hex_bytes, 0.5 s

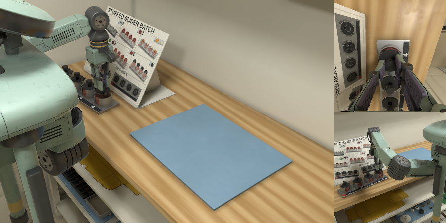R -228 662 1211, 0 100 0, -70 0 -71, 22. Base. Camera 757, 1 54 84, 100 -2 0

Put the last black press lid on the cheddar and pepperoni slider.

7FC7FD8C8800800800DD3800800800
